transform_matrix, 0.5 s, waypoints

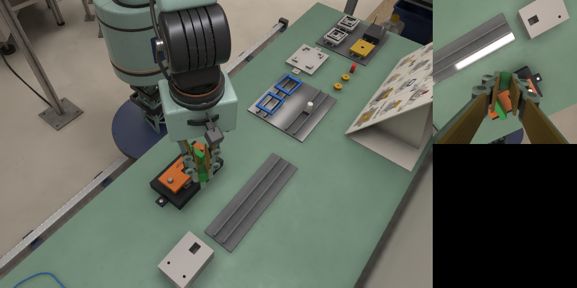R 697 -431 1034, 1 -1 -100, -59 -81 0, 19. Camera 971 -724 1676, -37 46 -81, 77 63 1
matrix: 0.809 -0.588 0.012 0.697 -0.588 -0.809 -0.005 -0.431 0.013 -0.003 -1.000 1.034; gripper: 0.019

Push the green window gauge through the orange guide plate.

matrix: 0.241 -0.971 0.000 0.649 -0.970 -0.241 0.003 -0.422 -0.003 -0.001 -1.000 1.036; gripper: 0.009
